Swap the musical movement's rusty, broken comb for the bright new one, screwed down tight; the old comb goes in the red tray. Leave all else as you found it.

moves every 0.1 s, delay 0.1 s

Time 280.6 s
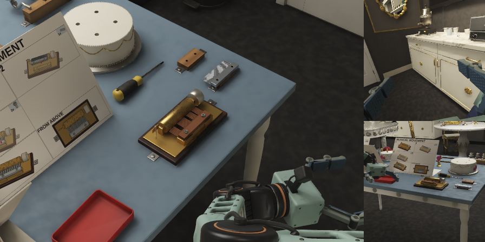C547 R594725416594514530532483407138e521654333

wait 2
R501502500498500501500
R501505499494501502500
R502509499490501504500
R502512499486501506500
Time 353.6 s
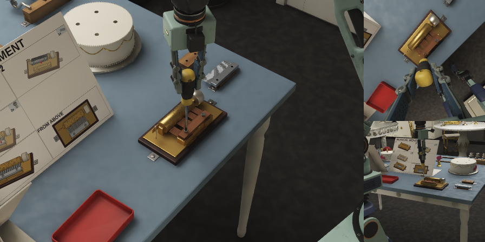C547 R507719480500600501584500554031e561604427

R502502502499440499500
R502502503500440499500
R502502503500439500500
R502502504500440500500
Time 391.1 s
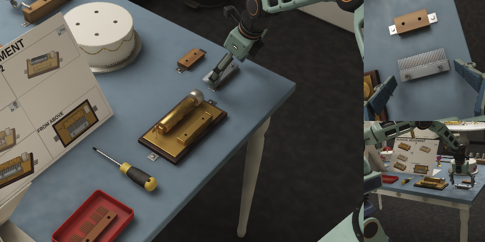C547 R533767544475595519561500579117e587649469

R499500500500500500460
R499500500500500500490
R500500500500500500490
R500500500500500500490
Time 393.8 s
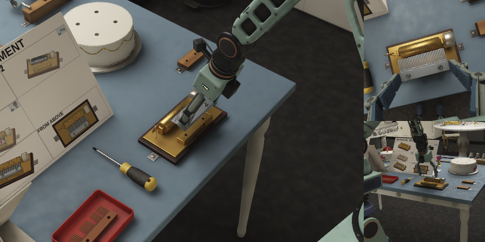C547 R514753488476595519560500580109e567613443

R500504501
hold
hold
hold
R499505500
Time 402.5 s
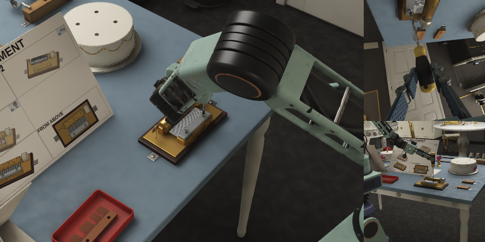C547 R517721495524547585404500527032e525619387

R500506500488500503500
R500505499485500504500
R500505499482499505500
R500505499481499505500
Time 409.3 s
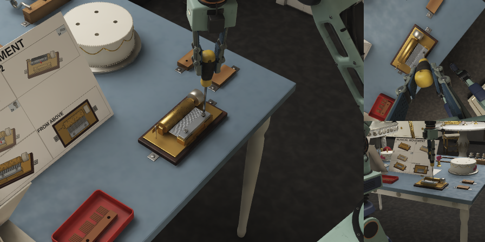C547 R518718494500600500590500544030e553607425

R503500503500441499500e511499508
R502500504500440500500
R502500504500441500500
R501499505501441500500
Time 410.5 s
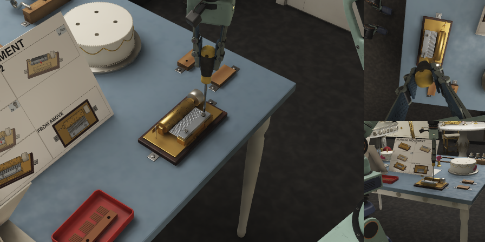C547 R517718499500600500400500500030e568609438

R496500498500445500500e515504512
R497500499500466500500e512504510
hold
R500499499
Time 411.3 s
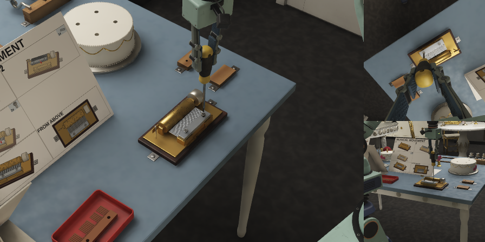C547 R516718499500600500420500440030e572611442

hold
R500501500
R500503499e503503504
R500506499e504504506
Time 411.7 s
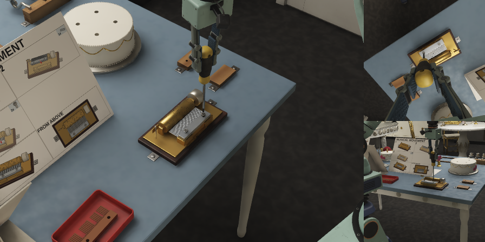C547 R516718498500600500420500440030e573611443

R500508500500504500500e503504506
R502505501500524500500e497501500
R504502501499547501500e492497494
R505502500499558501500
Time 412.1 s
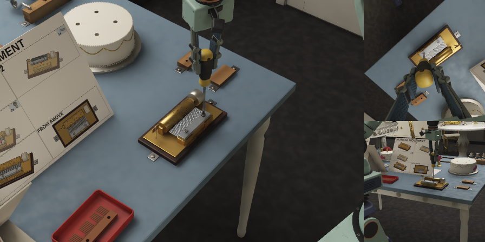C547 R517720499499600500404499472030e572611443

R504502499499559500500
R503502498499559499500
R503502497499559499500
R503502496500560500500
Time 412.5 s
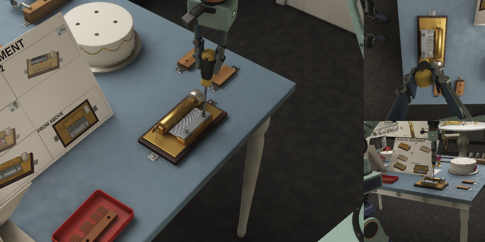C547 R519720498500600500418500557030e568609438

R503502495500560500500
R501502495499560500500
R500502495499559500500
R499502495499560500500
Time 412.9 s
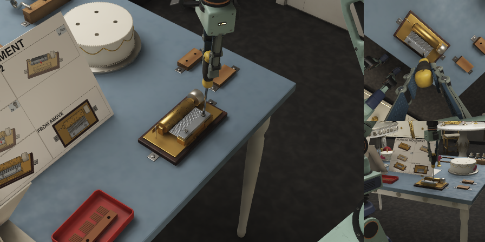C547 R520720497499600500493500600030e563607433

R499502495499560500500
R498502495499559500500
R497502495499559500500
R495502496499560500500
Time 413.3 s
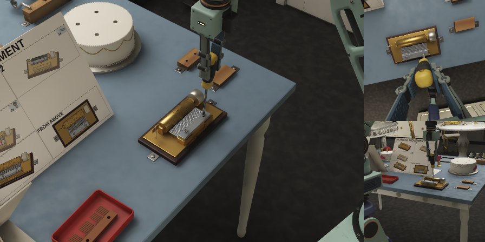C547 R519720495499600500574500567030e557607428

R495502497499560500500
R495502499499560500500
R495502500499560500500e480508492
R495502500499559500500e480509492
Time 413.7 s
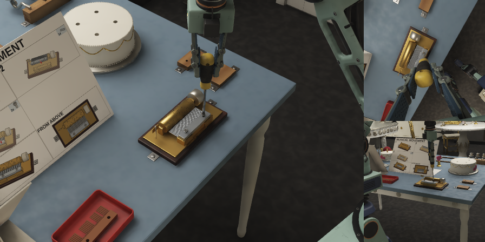C547 R517720494500600500599500484030e550609424

R495502501499560500500e481509492
R496502502499560500500e482510493
R497502503499560500500
R498502503500560500500
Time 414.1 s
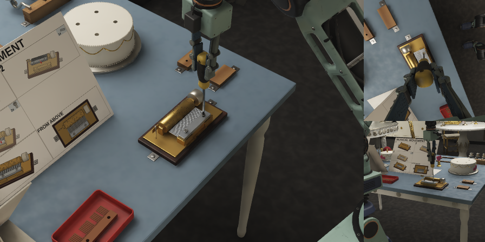C547 R515720496500600500548500412030e543613421

R499502503500559500500
R500502504499559500500
R500502504499559500500
R501502503500559499500e480517493
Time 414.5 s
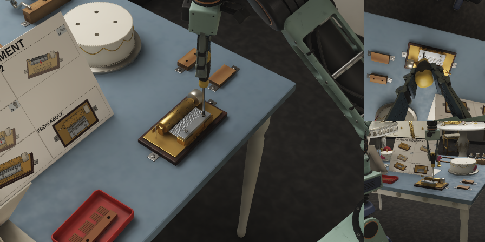C547 R515720498499600500463499407030e537618420

R502502502500556499500
R501502501500535499500
R500502500500512500500
hold
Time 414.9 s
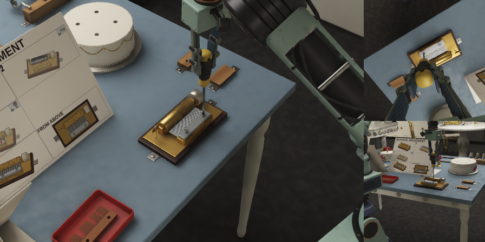C547 R516720499500600500420500439030e532621417

hold
R500499500
R499495500499496500500
R498495498500475499500
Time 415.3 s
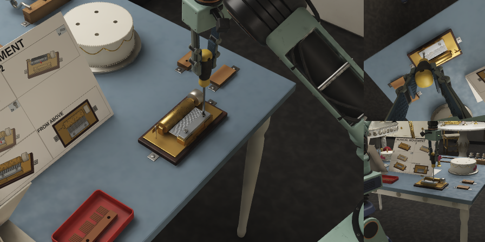C547 R516720499500600500422499438030e533621418

R497497497500453499500e507492501
R498499495500443500500
R498499495500441500500
R499499495500440500500
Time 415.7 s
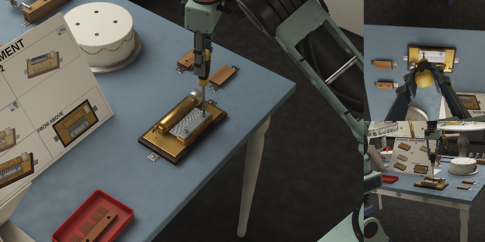C547 R515719497500600500490500401030e537616419

R500499495500441500500
R502500495500441500500
R503500496500441500500
R504500497500441500500
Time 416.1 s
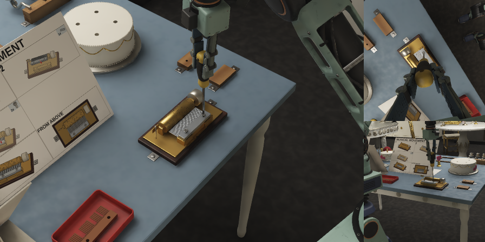C547 R515719495500600500571500429030e544611421

R505500497500441500500
R505499498500441499500e513494506
R505499499500441499500e513495506
R505500500500441499500e515496508
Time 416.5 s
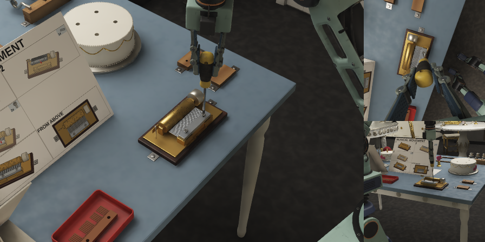C547 R517719494500600500599500512030e551608424

R506499502500441500500e515496509
R505499503500441500500e515497510
R503500504500441500500
R502500505500441499500
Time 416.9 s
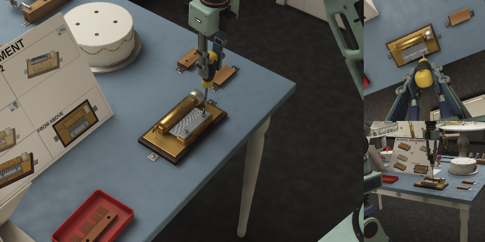C547 R519719495500600500553500585030e558607428

R502500505500441499500
R501500505500441500500
R500499505500441500500
R498500505501441500500
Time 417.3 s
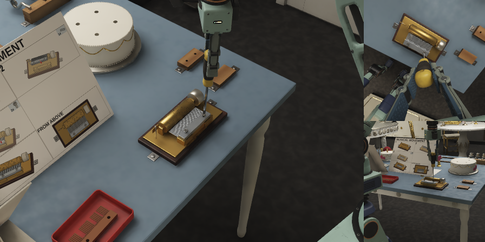C547 R520719497500600499466501594030e563608434

R497500504501442500500
R496500503500441500500
R496500503500441500500
R495500502500442500500
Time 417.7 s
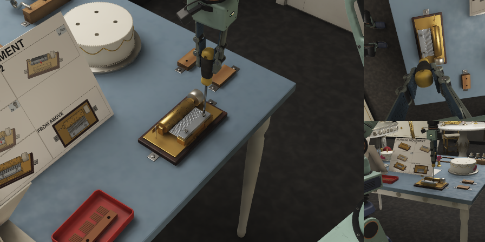C547 R518719499500600500406500533030e568609438

R495500500500441500500
R495500499500440500500
R495500499500445500500
R497500499500466500500
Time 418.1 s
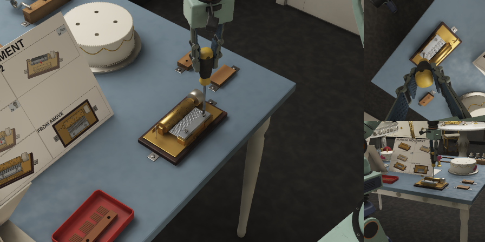C547 R516719499500600500414500449030e573612443

R499502499500488500500e506502505
R500504499
R501505500500504501500
R502504501500525501500
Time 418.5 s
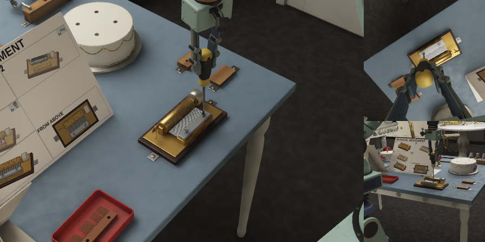C547 R516720498500600500419500442030e574612444

R503502501499547500500
R504502500499557500500
R505502499499561500500
R505502498499560500500
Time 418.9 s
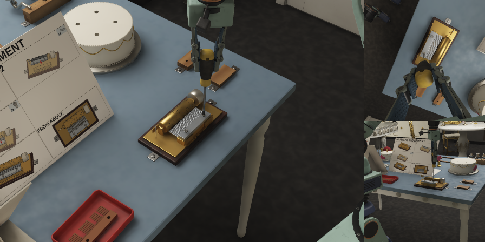C547 R518720499499600500401499516030e570610441

R504502497499559500500
R503502496499560500500
R502502495499560499500
R501502495499560499500
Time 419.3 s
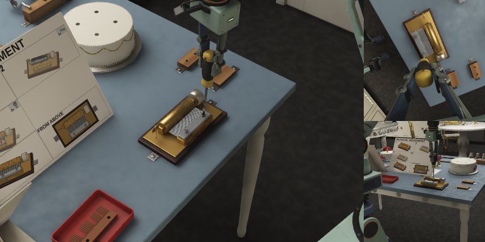C547 R520720498499600500451500587030e566608436

R501502494499560500500
R500502494499560500500
R499502494499560500500
R497502495499560500500
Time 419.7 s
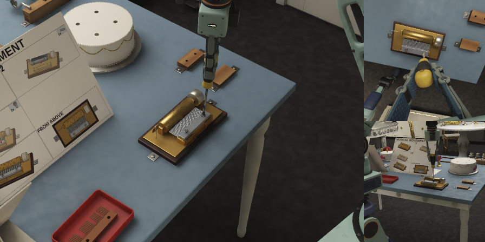C547 R520721496500600500537500593030e561607431

R497502495499561500500
R496502496499561500500
R495502497499559500500e481505490
R495502498499560500500e480507490
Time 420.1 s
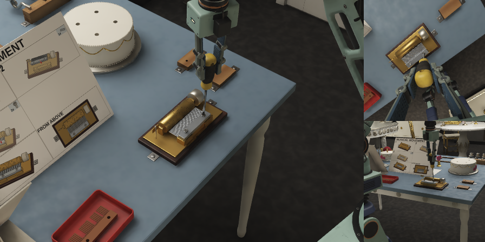C547 R518721494500600501596500528030e554608426

R494502499499560500500e481508492
R495502500499560501500e482508493
R495502502499560501500
R496502503499560500500
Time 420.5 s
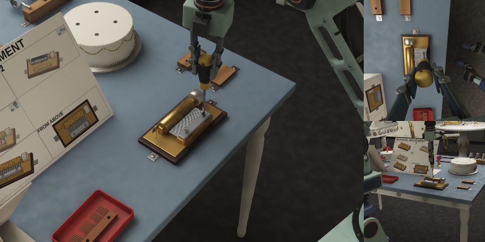C547 R516721495500600500582500443030e546611423

R496502503499560500500
R498502503500560500500
R499502504500560500500
R500502504499559500500
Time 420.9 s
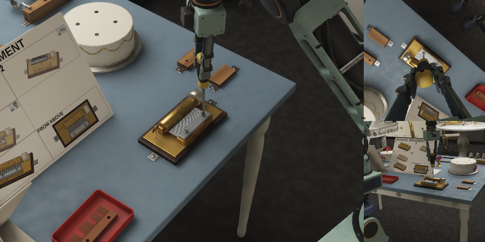C547 R515721497500600500506500400030e540615420

R501502504499560500500
R502503503500561500500e480516493
R502502503500556499500
R501502501499536499500
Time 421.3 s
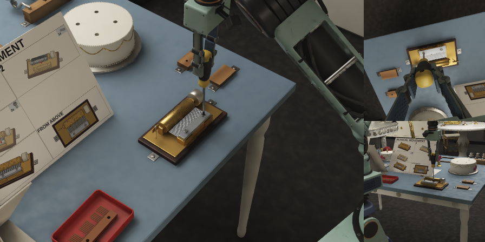C547 R516721499499600500428499431030e533620418

R500502500
hold
hold
R500499500
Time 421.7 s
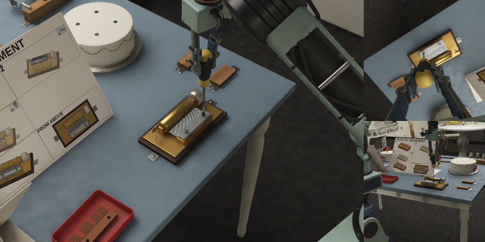C547 R516721499500600500421500439030e532621418

R499496499500497500500
R498495498500476500500
R497496496500453499500
R498499496500443499500
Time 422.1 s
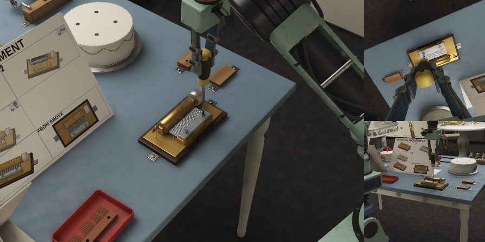C547 R515719498500600500447500415030e535619418

R498499495500441500500e512489502
R499499495500442500500
R500500494500441500500
R502500495500440500500
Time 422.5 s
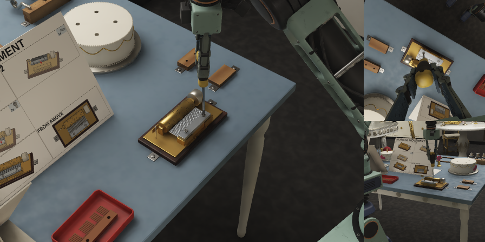C547 R515719496500600500533500406030e541614420

R504499496499441500500
R504499496499442500500
R504500497500442500500
R505500498500441500500
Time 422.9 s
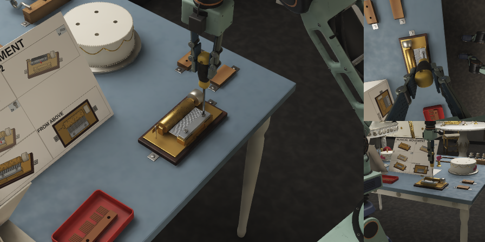C547 R516719494500600500594500467030e548609423

R506499500500441500500
R506500501500442500500
R505500502500441500500
R504500503501440499500
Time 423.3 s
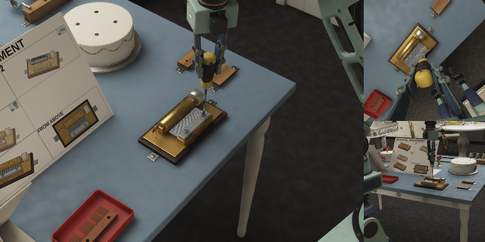C547 R519719494500600499585501553030e556607427

R504499504501441500500e511498507
R503499504500441500500e511500508
R502500505500441499500
R501500506500440499500
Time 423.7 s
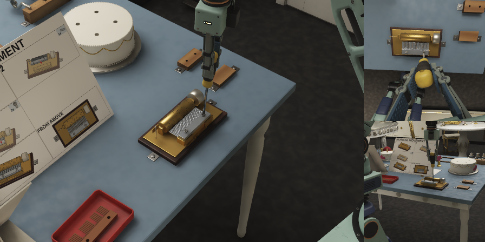C547 R520719496500600500511500599030e561607431

R499500505500441500500
R498500505500441500500
R497500504501441500500
R496500503501441500500
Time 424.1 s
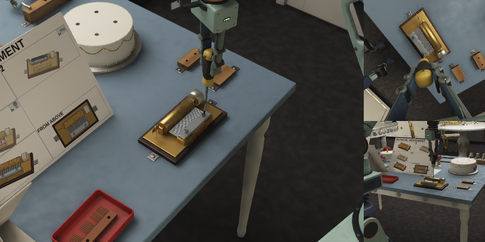C547 R519719498500600500429500571030e566608436

R495499503500441500500
R495499502500441500500
R495500500500442500500
R494500499500441500500
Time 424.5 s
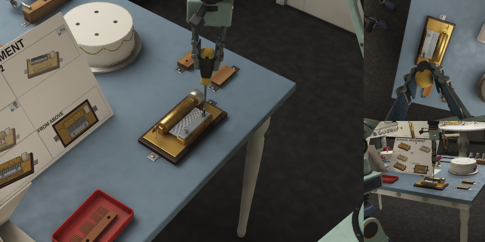C547 R517719499500600500401500488030e571610441

R495500498500446500500
R497501499500465500500e510504509
R499503499
R500504500
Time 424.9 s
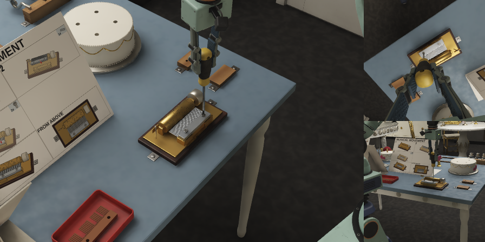C547 R516720498500600500420500440030e574612444

R500505500500504500500
R502503500500524500500
R504502501499547501500
R505502501499558501500
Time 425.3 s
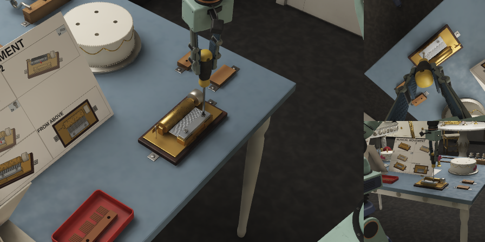C547 R517721499500600500404500472030e572611443

R505502499499559500500
R504502498499560500500
R504502497499560500500
R504502496499560500500
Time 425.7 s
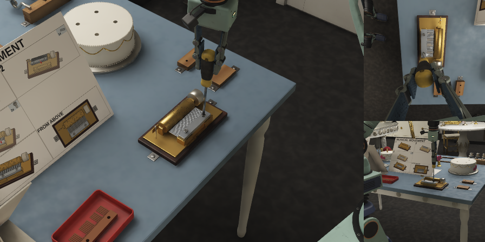C547 R519721499499600500418499557030e568609439

R503502495499560500500
R502502494499561500500
R500502494499560500500
R499502494499561500500
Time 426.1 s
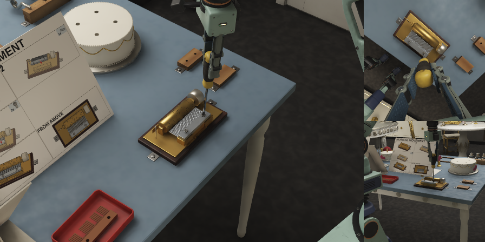C547 R520721497499600500493500600030e564607433

R498502494499560500500
R498502495499560500500
R497502495498561500500
R496502496499560500500
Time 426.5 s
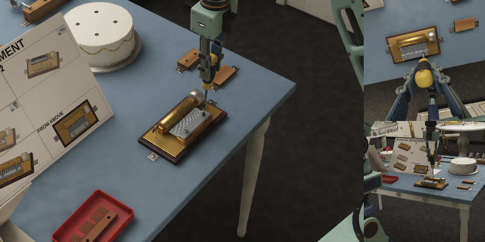C547 R519721495500600500574500568030e558607429

R495502496499560500500
R495502498499561500500
R494502499499561501500
R495502501499561501500
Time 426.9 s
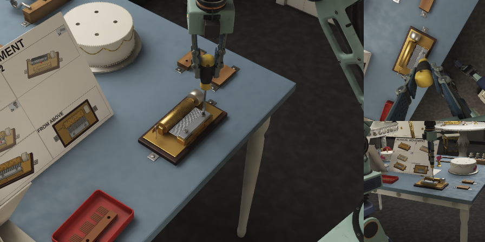C547 R517721494500600500599500485030e551609425

R495502501499561501500
R495502502499559500500e480511493
R496502503499560500500e479513493
R497502504499561500500
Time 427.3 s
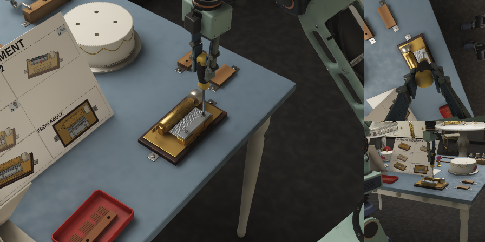C547 R515721495500600500550500413030e543613422

R499502505500561500500
R500502505500561500500
R501503504500561500500
R502503504500560500500e482515494
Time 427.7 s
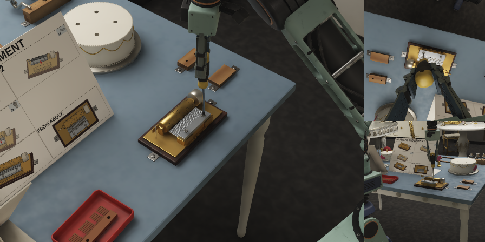C547 R515721498499600500462500407030e537617420

R503503503499556500500e481517494
R501503502499535499500
R500502500500513499500
hold
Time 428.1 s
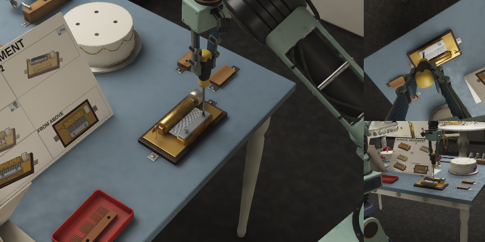C547 R515721499500600500421500439030e532622418

hold
R500499500
R499495499500497499500
R498494498500476499500
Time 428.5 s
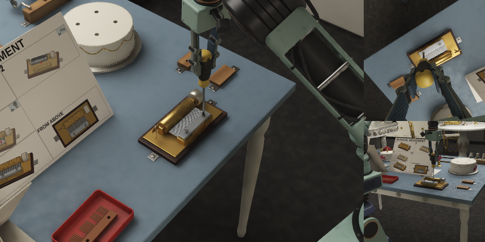C547 R515720499500600500422500438030e532621417

R497497496500453500500
R498499496500442500500
R499499495500441500500
R499499494500441500500
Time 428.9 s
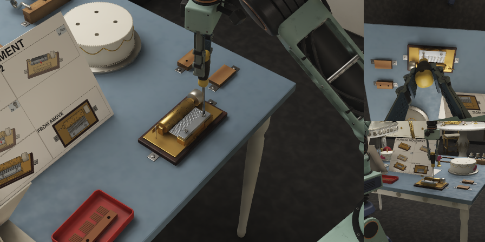C547 R515719497500600500490500401030e538616419

R500500494500442500500
R502500495500442500500
R504499495500440500500
R505499496500441500500
